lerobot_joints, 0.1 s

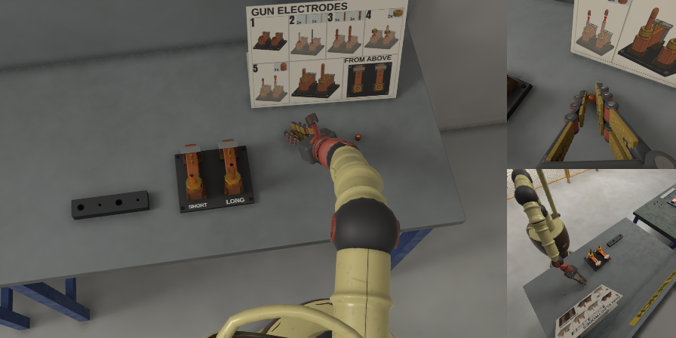R joints 32 -9 86 68 97 26 53, 619 -228 29, 70 7 -71, 10 -99 1, 16. Torso joints 281. Camera 38 174 1428, 35 -17 -92, -44 -90 0
{"j1.pos": 32.1, "j2.pos": -9.3, "j3.pos": 86.2, "j4.pos": 68.1, "j5.pos": 97.3, "j6.pos": 25.8, "j7.pos": 52.8, "grip.pos": 12, "t1.pos": 281.0}

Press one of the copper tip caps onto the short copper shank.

{"j1.pos": 32.1, "j2.pos": -9.2, "j3.pos": 86.0, "j4.pos": 68.3, "j5.pos": 97.1, "j6.pos": 25.8, "j7.pos": 53.2, "grip.pos": 6, "t1.pos": 281.0}
